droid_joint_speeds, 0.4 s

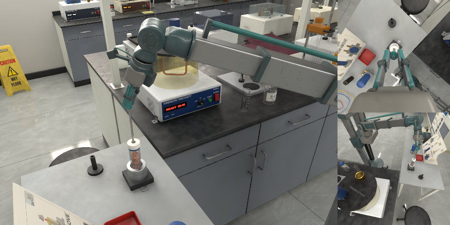R joints 28 107 181 166 -8 -85 -161, 791 -430 326, 27 -30 -91, -74 -67 0, 19. Torso joints 651. Base. Camera 1007 270 713, -38 -77 -51, -88 47 -4

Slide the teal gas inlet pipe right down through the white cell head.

[0.00, -0.13, -0.014, -0.014, 0.00, 0.12, 0.02, 0.88, 0.000, 0.000, 0.000, 0.000]
